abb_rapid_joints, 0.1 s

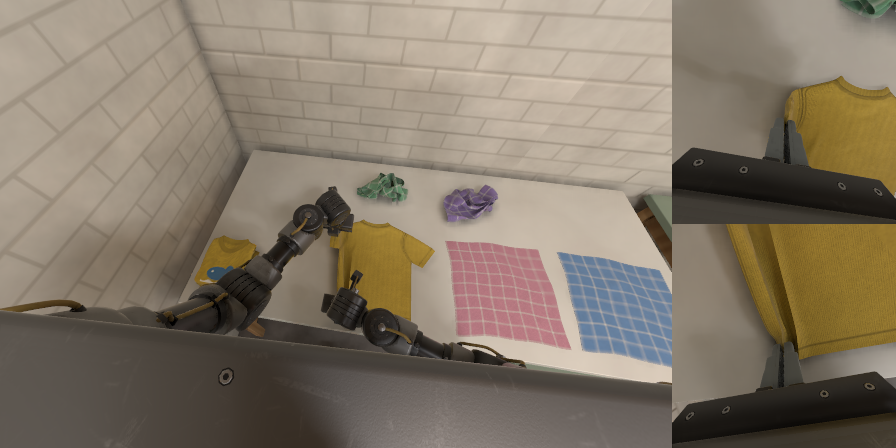R joints 10 9 -69 99 2 -84 73, 323 15 824, 28 9 -96, -7 -99 -11, 4. L joints 25 -3 -30 73 -18 -81 44, 567 50 866, 27 -2 -96, -7 -100 0, 4. Torso joints 916. Base. Head 6 57. Camera 119 7 1598, 54 5 -84, 10 -99 0
T_ROB_R: MoveAbsJ [10.4,9.1,-69.1,99.0,2.1,-83.7,72.9], vmax, fine, tool0;
T_ROB_R: g_MoveTo 3.5;
T_ROB_L: MoveAbsJ [24.7,-3.2,-30.2,72.7,-17.6,-80.9,43.6], vmax, fine, tool0;
T_ROB_L: g_MoveTo 3.8;
Set_torso [915.8];
Set_base [0.0,0.0,0.0];
Set_head [5.7,57.2];

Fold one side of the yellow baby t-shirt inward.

T_ROB_R: MoveAbsJ [12.2,12.6,-73.8,101.3,5.0,-79.2,76.1], vmax, fine, tool0;
T_ROB_R: g_MoveTo 0.0;
T_ROB_L: MoveAbsJ [24.7,-2.3,-35.2,75.1,-14.8,-79.6,45.9], vmax, fine, tool0;
T_ROB_L: g_MoveTo 5.6;
Set_head [5.8,57.3];
